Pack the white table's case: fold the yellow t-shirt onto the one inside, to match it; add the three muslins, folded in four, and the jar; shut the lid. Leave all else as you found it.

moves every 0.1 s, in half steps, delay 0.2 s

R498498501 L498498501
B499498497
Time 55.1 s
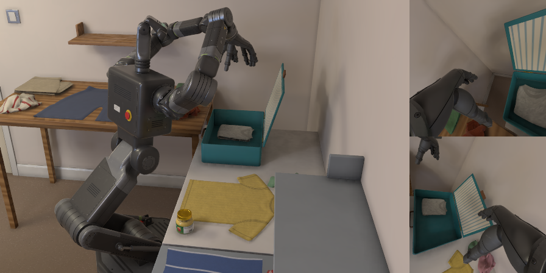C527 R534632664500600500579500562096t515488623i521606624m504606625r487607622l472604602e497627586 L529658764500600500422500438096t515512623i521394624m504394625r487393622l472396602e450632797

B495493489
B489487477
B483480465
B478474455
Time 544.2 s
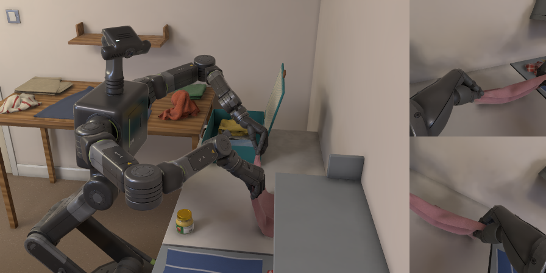C527 R540705554509597523598495482000t514544625i523549625m504549625r487547622l472549610e461657485 L549699608496582443401504512000t510451624i522450626m503445629r488453622l473451609e501649713

R457518506502496510500 L457520506501506508500
R457518506503498512500 L457518506502508510500
R457520506503498512500 L460518508502508510500
R460518508501496513500 L459516506502508510500e492496507
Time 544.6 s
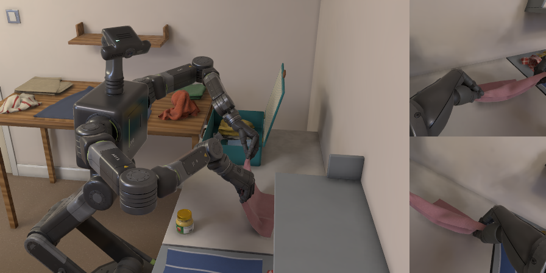C527 R531710555504597525599500484000t514544624i523549625m504549625r487547622l472549610e458659483 L540703609491582443401500516000t510451624i522450626m503445629r488453622l473451609e499652716

R460516508501496513500 L459516506502506510500
R461514505503496512500e491496495 L461514505502506510500
R461514505503498512500 L461514505502506510500
R463514504503498512500 L461514505502508510500
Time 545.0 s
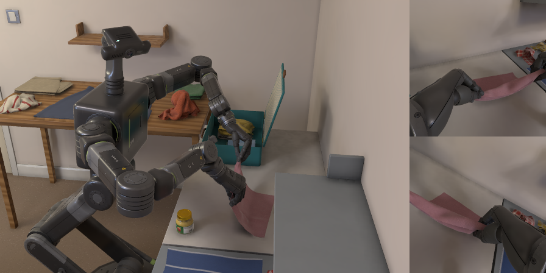C527 R523714557495597526599509486000t514544624i523549625m504549625r487547622l472549610e456660482 L532707611482582445402493520000t510451624i522450626m503445629r488453622l473451609e497652718

R464512506500496511500 L464512506502508510500
R475508503 L476508505
hold
R498498501501500502500
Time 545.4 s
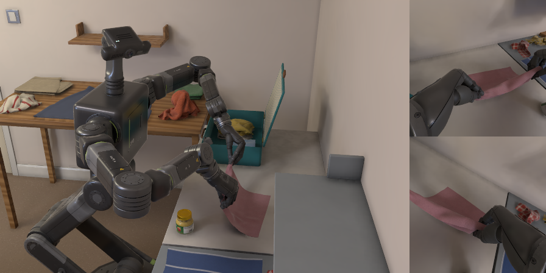C527 R516717557487596526598516488000t514544624i523550625m504549625r487547622l472549610e455660481 L525710612474581447404486525000t510451624i522450626m503445629r488453622l473451609e496653719

hold
hold
hold
hold
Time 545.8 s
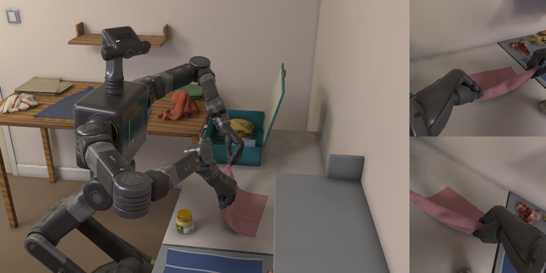C527 R516717558486595527598517488000t514544624i523550625m504549625r487547622l472549610e455660481 L524710612474581447404486525000t510451624i522450626m503445629r488453622l473451609e495653720

hold
R498498501
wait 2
R491514504499502503500 L499506498501504502500
R483530505499504507500 L503512497501506504500
R479540506497504510500 L507518497500508506500
R483536505497504510500 L509516496500510504500
R486530503497504510500 L511516496501510504500
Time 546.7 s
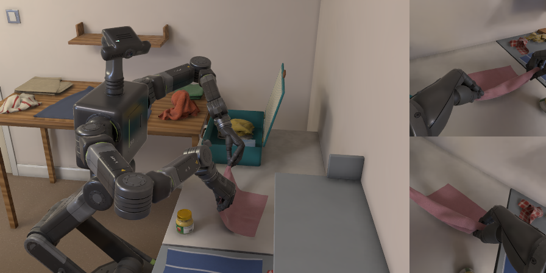C527 R514721558484595526597520487000t514544624i523550625m504549625r487547622l472549610e455661481 L525712612471581448405484528000t510451624i522450626m503445629r488453622l473451609e496653719

R492524501497504510500 L513516495501510504500e515492483
R497518499497504510500 L517514493502510506500
R502514499498502512500 L520512492502510506500
R509510496500502515500 L526510490502510506500
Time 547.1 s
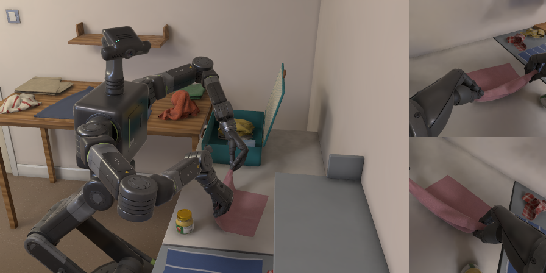C527 R511727559478594525595526484000t514545624i523550626m504549625r487547622l472549610e457664483 L527715611465580451408481534000t510451623i522450626m503445629r488453622l473451609e498653716

R515508494500502517500 L532512489504508505500
R521504494500504515500e524488516 L536512488504508505500
R525502492500504515500e524490516 L540512486504510505500
R525504492500502515500 L540510486504510505500
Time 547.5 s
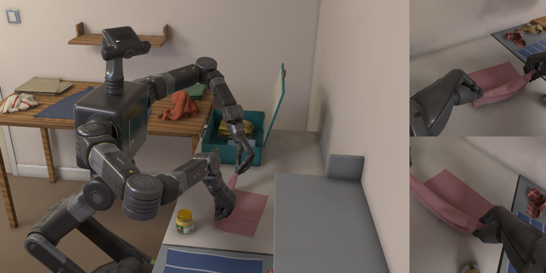C527 R513729558469592525592536482000t514545624i523550626m504549625r487547622l472549610e460664485 L533718609459579455411476539000t510450623i522450626m503445629r488453622l473451609e502652712

R525504492500502517500 L538510487504510505500
R521504494500500515500 L533512487506508504500
R519504493499500513500 L532514489506504504500
R517506493498500512500 L529516491505502502500
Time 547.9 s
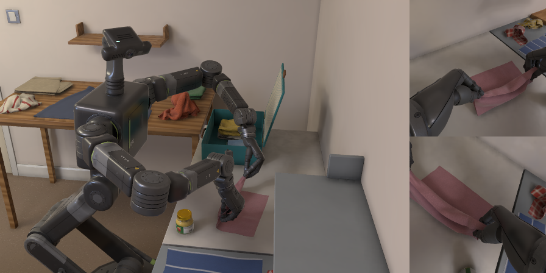C527 R518730557460588526587546481000t514545624i523551626m504549625r487547622l472549610e465663488 L541720606453579460415472545000t510450623i522450626m503445629r488453622l473451609e507654705

R517506493500500511500 L529518491503502503500
R517506495501498513500 L526520490505502502500e517510467
R517508495501498513500 L526518490505502502500e518508465
R517508495500498511500 L524518490505502502500e515510468
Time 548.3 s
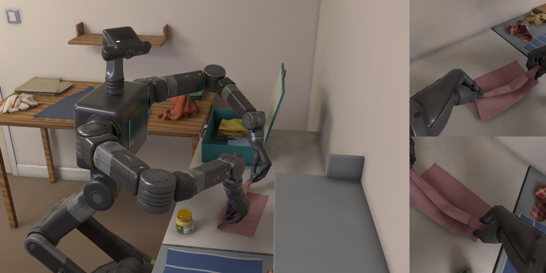C527 R522731555452584526583553481000t514545624i523551626m504549625r487547622l472549610e469664491 L547724604450579464417468545000t510450623i522450626m503445629r488453622l473451609e511657699

R515508494500498511500 L523520493505502502500e515516468
R516504496500498511500 L521518494e512514471
R514506497500500511500 L519518494503502501500
R512506497499500509500 L517518495503502501500
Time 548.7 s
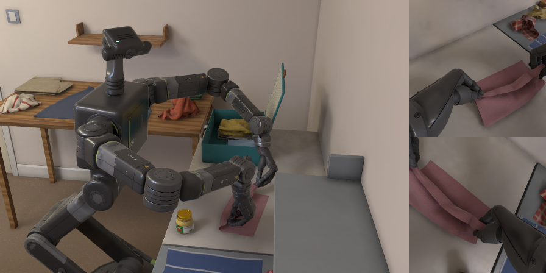C527 R525733554445580525578560482000t514545624i523551626m504550625r487547622l472549610e472665495 L552728603448579467418465546000t510450623i522450626m503445629r488453622l473451609e514659693

R511506496501500508500 L517516493504502500500
R511506496500498506500 L515516494
R511506496500500506500 L515514494504500499500
R510506498500500506500 L514514497504500499500
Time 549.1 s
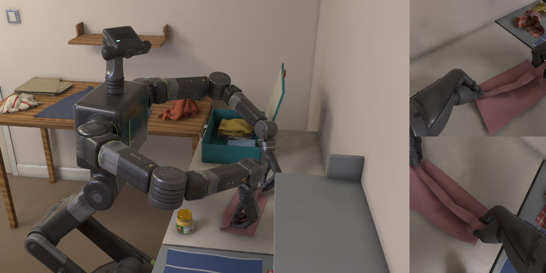C527 R528734553440576526574565483000t514545624i523551626m504550625r487547622l472549610e475666498 L555732602447579470419464546000t510450623i522450626m503445629r488453622l473451609e516661689

R508504499500500506500 L512514497
R504502499 L506510498503500501500
R500500500
hold
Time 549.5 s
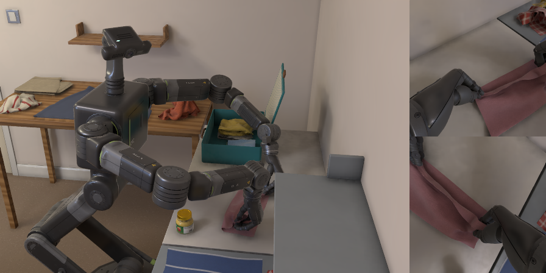C527 R530736553437573526571568483000t514545624i523551626m504550625r487547622l472549610e477667501 L558736601447580471419463545000t510450623i522449626m503445629r488453622l473451609e517663685

hold
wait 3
L500496500
hold
hold
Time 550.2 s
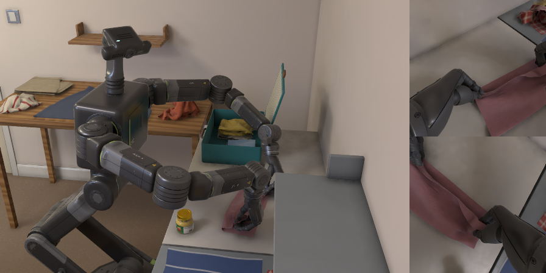C527 R530736553437573526571568483000t514545624i523551626m504550625r487547622l472549610e478668501 L558736601447580472419462545000t510450623i522449626m503445629r488453622l473451609e517664684

L498498501
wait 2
R501498497t502511495i497491496m500498498r500502500l500502500 L500498500t506490497i499508497m501511494r500498500l499498500
R503498497499500498500t502499499i498502500m500506500r500508500l498509501 L502498499t505503500i500498500m501501496r499492500l498492501
R505496496t501485500i499513500m500518502r499518500l498517501 L502498499t505517501i499487501m501489498r500484501l498485501
R505496496499500496500t502481501i499513500m500514501r499519500l500516500 L503498501t505521501i499484500m501491496r500481501l500484500
R505496496t502483500i499516498m500511499r501513500 L503498501t504523500i499482499m500490497r501488500
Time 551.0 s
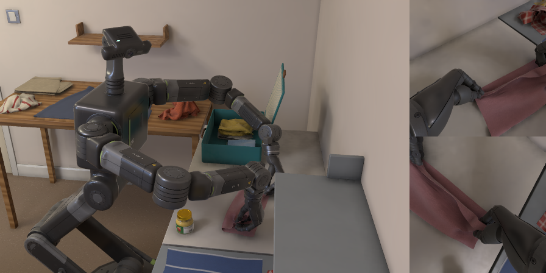C527 R530736553437573526572568483000t513544624i522551626m504551625r487549622l472552610e478668502 L559736601447580472419462545000t510450623i522449626m503443629r487450622l472448610e517664684

R504498499499500496500t500492500i500509499r501506500l501506499 L503498501t501512500i500493499m500495499l501494499
R506498498t500498500l501504499 L502500499t500505500i500499499m500498500r500497499l501496499
R505498496499500496500 L504500500
R505496496 L504498500t499499500r499497500
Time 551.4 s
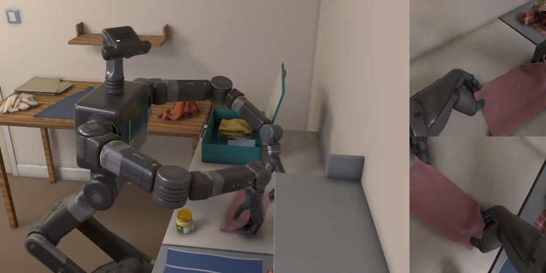C527 R532736552438575525573566483028t515525624i521568625m504568625r487568622l472568610e478667502 L560736601447580472419462545027t516474624i521430625m504432625r488434622l472432610e517664683

R503496497499500496500 L503498501
L500498500
Lr500498501
hold
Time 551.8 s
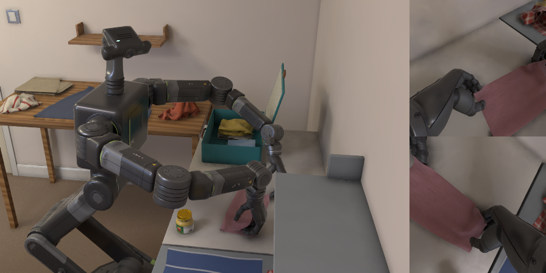C527 R533736551440576524574565482028t515525624i521568625m504569625r487569622l473570609e478667502 L561736601447580472419462545027t515474624i521432625m504432625r487433621l472430609e517665683

hold
R509500496497502493500 L504500499r500497501
R519500493495502487500 L507498497
R522500491493502481500 L511498496
R522498491493500481500 L511498496
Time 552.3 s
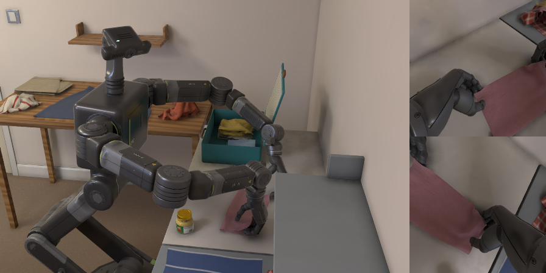C527 R534736551442578524576562481028t515525624i521568625m504569625r487569622l473571609e478667501 L562736601447580472419462545026t515474624i521432625m504432625r488433621l472430609e517665682

R523498493494500481500 L511498496r499497501
R525498492494500481500e501490497 L509496496
R523500493493502481500 L509496496499500498500r499497502
R525498492491502482500 L509496494501500497500
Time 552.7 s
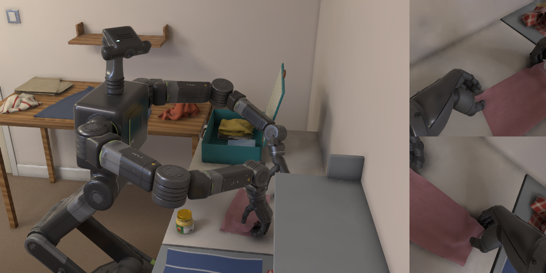C527 R540736549453586520583551478028t515525624i521568625m504569625r487569622l473571609e477666501 L564736600447580472419462545026t515474624i521432625m504432625r487432621l472430609e518666680

R525496492491502482500 L509494494504498494500
R527496491491500482500 L508494493505498491500
R525498492491500484500 L508492493507498491500r500498500e503480486
R526498494491500484500 L508490493507498491500r501500499
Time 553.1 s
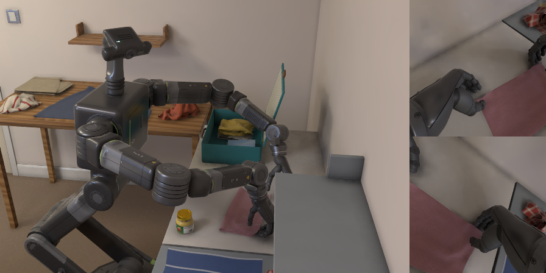C527 R545737547464592515588539474028t515525624i521568625m504569625r487569622l473571609e478665501 L566735599449582473418464544026t515474624i521432625m504432625r487431623l472430609e518666678

R524498495491502484500 L506488493507496491500r501502499
R519498494490502485500 L501490491506498489500
R516492496491500484500 L498486490507502486500
R513486495493500483500 L496482491508508484500
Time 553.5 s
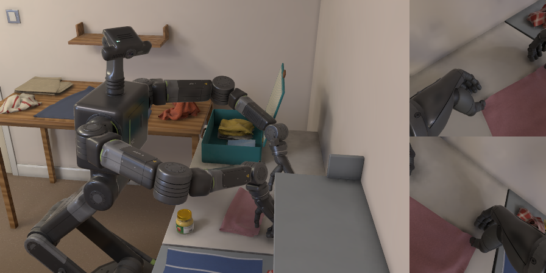C527 R551737545473596510592528472028t515525624i521568625m504569625r487569622l473571609e478664502 L568734598455586476415467541026t515474624i521432625m504432625r488431622l472430609e519662676

R510478494496500484500 L494474490510512483500
R509470494496500484500 L493468488512514482500
R506462498496500484500 L491464489511514480500
R504460499497500486500 L491464489510512481500
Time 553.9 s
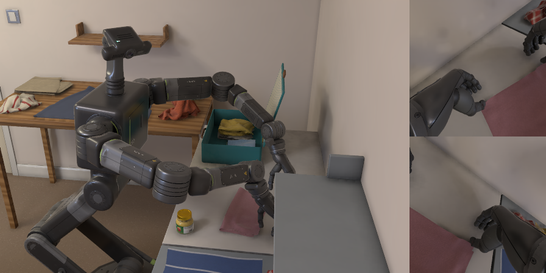C527 R554734544484598506594517471028t515525624i521568625m504569625r487569622l473571609e478663501 L568731596463592483414473543026t515474624i521432625m504432625r488432622l472430609e519657675

R502472499496500491500 L493476492506508489500
R500486500
R498498501 L498498501
hold
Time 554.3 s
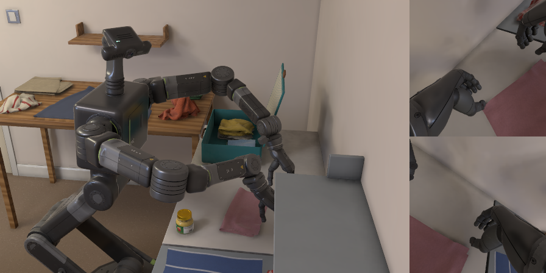C527 R555728543492600503595509471028t515525624i521568625m504569625r487569622l473571609e476661499 L567726594472596491415479548026t515474624i521432625m504432625r488432622l472430609e519651674

hold
R496486495501490497500 L491488499500514494500t500504500i500497500m500496500r500496500l500496500
R494474490500482496500e484482481 L483480496502526488500e498488505
R491466484500476496500 L478476494501534487500e497490510
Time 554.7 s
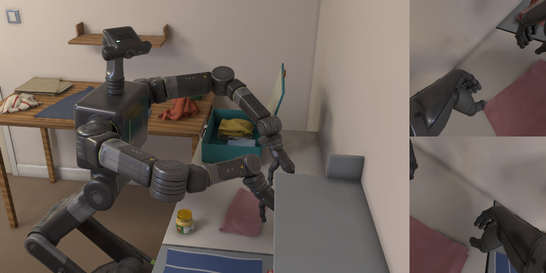C527 R556728544492600503595509471028t515525624i521568625m504569625r487569622l473571609e476661499 L567726594472596492415479548027t515474624i521432625m504432625r488432622l472430609e519651674

R490466485499476496500 L476478495501536487500e497492510
R489468483500476496500 L476482495501536487500
R490468485500476496500 L477482492501536487500
R487472484500476496500 L475486491501536487500
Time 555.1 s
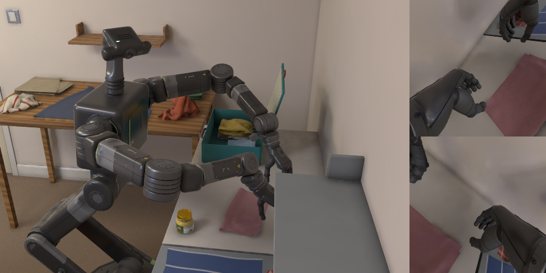C527 R554722540494600501599506486028t515525624i521568625m504569625r487569622l473571609e472658495 L564722593480598498427486567034t515477624i521429625m504428625r488428622l472426609e519649676

R486472486500476496500 L472488490501536487500
R486474486500476496500 L472490490501536487500
R485474484499476496500 L472492490502536488500
R485476484499474496500 L472494490500536489500
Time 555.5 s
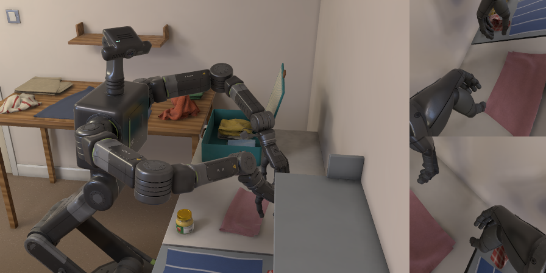C527 R552717537497600501600503502028t515525624i521568625m504569625r487569622l473571609e467656490 L560720591489599503444491582034t515477624i521429625m504428625r488428622l472426609e518649678

R483476485500474496500 L470498489500536489500
R483478485501470497500 L471500486499536492500e501508497
R481478484501468497500 L471500486497536497500
R477480486500466500500 L470502484496538500500
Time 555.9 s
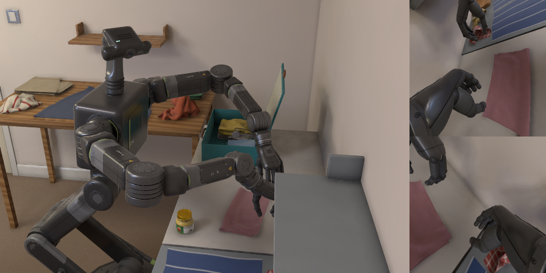C527 R550713534500600500598500520028t515525624i521568625m504569625r487569622l473571609e462655486 L555719589498600505465495594034t515478624i521429625m504428625r488428622l472426609e518651679

R474482484500466500500 L467506483496538501500
R472482485500464500500 L468508480498538501500
R471484486500464500500 L466510479498538501500
R468482485500464500500 L465512477496538500500
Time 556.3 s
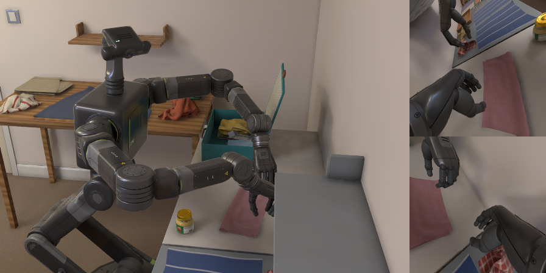C527 R545709531500600501591500542028t515525624i521568625m504569625r487569622l473571609e456655482 L549720586499600503490497599034t515478624i521429625m504428625r488428622l472426609e519655678

R466484486500464500500 L464514476496538500500
R464486486500464500500e478500489 L462518476496538500500
R465488488500468500500 L465518477497536499500
R477490492500478500500 L476510484498522501500
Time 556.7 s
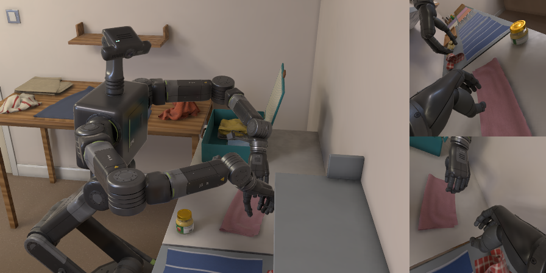C527 R539707528500600501578499562028t515525624i521568625m504569625r487569622l473571609e452656479 L542723581500600501516499599034t515478624i521429625m504428625r488428622l472426609e519661675

L489504494500510500500
hold
hold
hold
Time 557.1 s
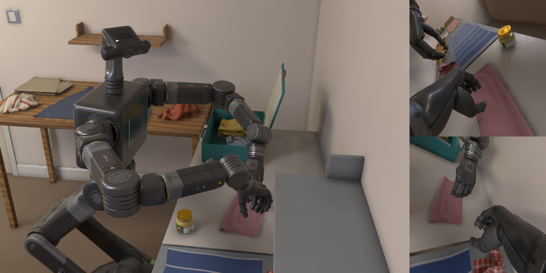C527 R536706526500600501569499572028t515525624i521568625m504569625r487569622l473571609e449656478 L539725578500600500529500596034t515478624i521429625m504428625r488428622l472426609e520664670

hold
L498520501e500506496
L497540499e501518491
L495552498500502500500e500528489
L497546499e498528490
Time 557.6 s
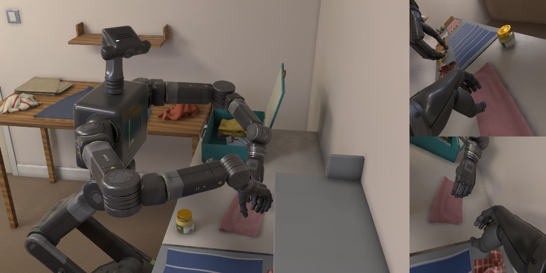C527 R536706526500600501570499572028t515525624i521568625m504569625r487569622l473571609e449656478 L539726578500600500529500596034t515478624i521429625m504428625r488428622l472426609e520665670

L498538501500502500500
L498530501
L496524501
L499520503
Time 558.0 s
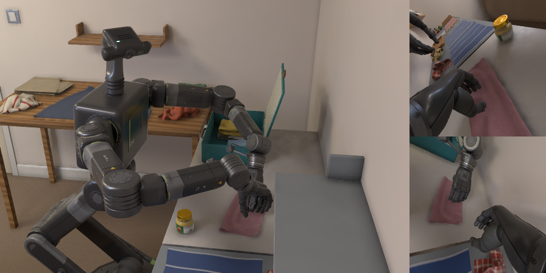C527 R536705526500600501570499572028t515525624i521568625m504569625r487569622l473571609e449657478 L539736577500600501530499595034t515478624i521429625m504428625r488428622l472426609e519670668

hold
L499504503
Li500499501
hold
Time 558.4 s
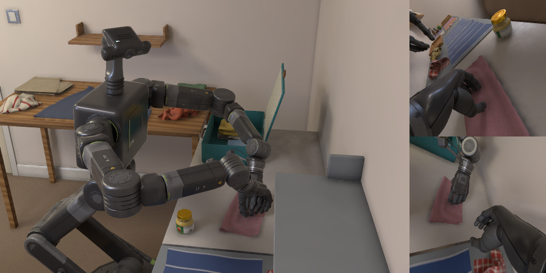C527 R536706526500600501570499572028t515525624i521568625m504569625r487569622l473571609e449657478 L538740577500600500531500595033t515478624i521430625m504429625r488428622l472426609e519672668

Lm500500501
Lt500496500i500504500m500504500r500506500l500506500
Li500505500m500505500
Lt500496500i500505500m500505500r500506499l500505500
Lt500496500i500505500m500505500r500506499l500505500
Li500505500m500505500r500506500l500505500
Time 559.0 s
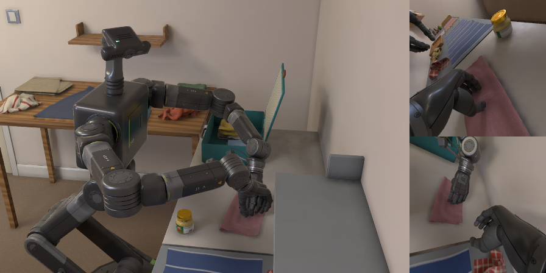C527 R536706526500600501570499572028t515525624i521568625m504569625r487569622l473571609e449657478 L538739577500600500531500595028t515475624i521432625m504432625r488432622l472431609e519672668

Lt500496500i500505500m500505500l500505500
Lt500496500i500506500m500505500r500505500l500505500
Lt500495500i500506500m500505500r500505500l500505500
Lt500495500i500507500m500505500r500505500l500505500
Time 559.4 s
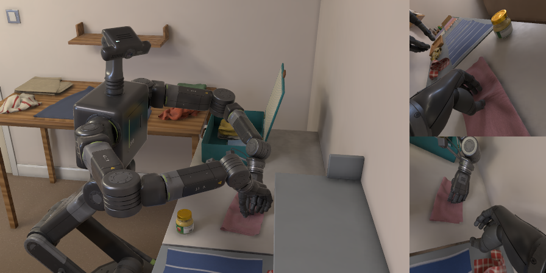C527 R536706526500600501570499572028t515525624i521568625m504569625r487569622l473571609e449657478 L538739577500600500531500595020t515472624i521437626m504438625r488439622l472436609e519672668

Lt500495500i500507499m500505500r500505500l500505500
Lt500495500i500508499m500505500r500505500l500505500
Lt500495500i500507499m500505500r500505500l501505500
Lt500494500i500506500m500505500r500505500l501505500
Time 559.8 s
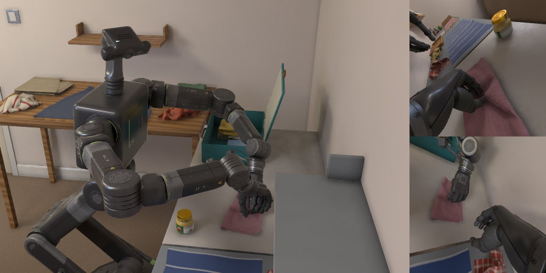C527 R536706526500600501570499572028t515525624i521568625m504569625r487569622l473571609e449657478 L538739576500600500530500595008t515467625i521443626m504444626r488445622l472443609e519672668

Lt500493500i500506499m500506500r500505500l500505500
Lt500493500m500506500
Lt501489497i499505498m500503499l500502500
Lt503473489i498514494m501506496
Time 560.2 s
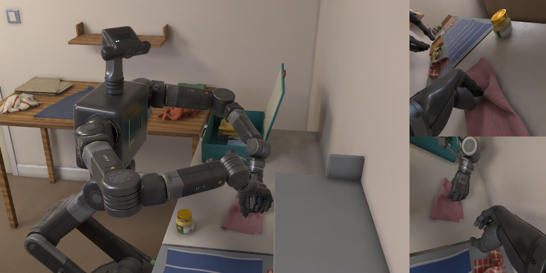C527 R536706526500600501570499572028t515525624i521568625m504569625r487569622l473571609e449657478 L539739577500600500530500595000t515463625i522450626m504450626r488452622l472449609e519672668

Lt505460479i497521490m501510494
Lt507459476i498524487m501511494
hold
hold
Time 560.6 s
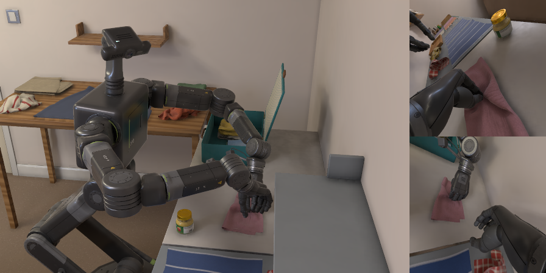C527 R536706526500600501570499572028t515525624i521568625m504569625r487569622l473571609e449657478 L538739577500600501530499595000t514458624i518451625m505453625r488453622l472451609e519672668

Li496523488
Lt507464478i496522488
hold
hold
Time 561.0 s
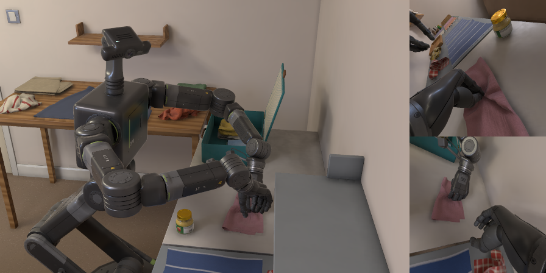C527 R536706526500600501570499572028t515525624i521568625m504569625r487569622l473571609e449657478 L539740577500600500531499595000t514455623i522452625m504454624r488453622l472451609e519672668

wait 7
L497486503
L497468503
L499454503
L499450503
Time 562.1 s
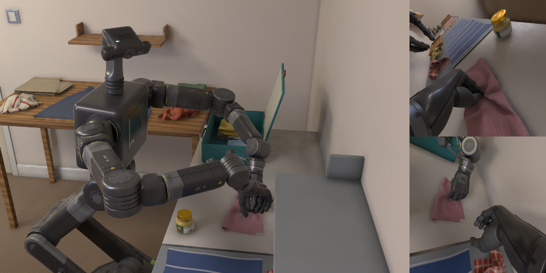C527 R536706526500600501570499572028t515525624i521568625m504569625r487569622l473571609e449657478 L538738577500600501531499595000t514453623i522451625m504454624r488453622l472451609e519672668

L499452503e503470503
L498452501
L499452503
L498452501t501504502i499499500m500495501r500496500l500496500
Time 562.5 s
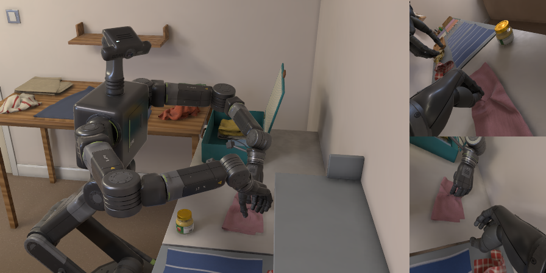C527 R536706526500600501570499572028t515525624i521568625m504569625r487569622l473571609e449657478 L538729577500600501531499595000t514453623i522451625m504454624r488453622l472451609e520667669

L499452503
L499452503t501503501
L499452503t501491496i499508497m500500499
L499452503t501490495e500474500
